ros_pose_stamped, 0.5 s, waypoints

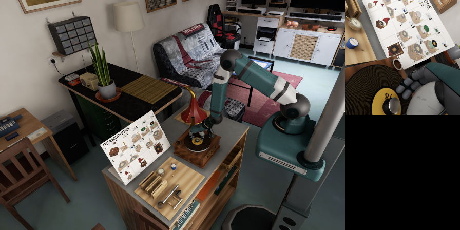R 529 45 151, 7 -18 -98, 94 33 1, 43, tips 15 18 124, 24 76 125, 7 76 125. Base. Camera -7 891 1107, 52 -60 -60, -79 -61 -7
pose: {position: {x: 0.5293, y: 0.0446, z: 0.1508}, orientation: {x: 0.576, y: 0.812, z: -0.054, w: 0.082}}
gripper: {position: 0.0426}
thumb: {thumb_x: 0.0153, thumb_y: 0.0180, thumb_z: 0.1242}
index: {index_x: 0.0242, index_y: 0.0756, index_z: 0.1251}
middle: {middle_x: 0.0067, middle_y: 0.0757, middle_z: 0.1252}
base: {forward: 0.0000, left: 0.0000, turn_left: 0.000}

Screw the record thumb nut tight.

pose: {position: {x: 0.5272, y: 0.0468, z: 0.1424}, orientation: {x: 0.347, y: 0.880, z: -0.119, w: 0.300}}
gripper: {position: 0.0333}
thumb: {thumb_x: 0.0153, thumb_y: 0.0231, thumb_z: 0.1242}
index: {index_x: 0.0242, index_y: 0.0716, index_z: 0.1251}
middle: {middle_x: 0.0067, middle_y: 0.0707, middle_z: 0.1252}
base: {forward: 0.0001, left: 0.0000, turn_left: 0.000}
